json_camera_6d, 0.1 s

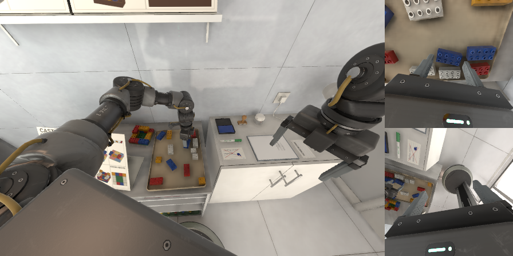R 263 72 321, 0 69 73, 60 58 -55, 110. L -35 76 802, 0 68 73, 21 -71 67, 70. Base. Camera 687, 0 -68 -73
{"right": {"position": [0.263, 0.072, 0.321], "rotation": [0.803, -0.433, 0.409, 0.596, 0.585, -0.550], "gripper": 0.110}, "left": {"position": [-0.035, 0.076, 0.802], "rotation": [-0.977, -0.155, 0.148, 0.215, -0.713, 0.668], "gripper": 0.070}, "base": [0.000, 0.000, 0.000]}

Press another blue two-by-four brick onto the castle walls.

{"right": {"position": [0.264, 0.072, 0.321], "rotation": [0.803, -0.433, 0.409, 0.596, 0.585, -0.550], "gripper": 0.110}, "left": {"position": [-0.035, 0.077, 0.803], "rotation": [-0.977, -0.155, 0.149, 0.215, -0.713, 0.667], "gripper": 0.070}, "base": [0.000, 0.000, 0.000]}
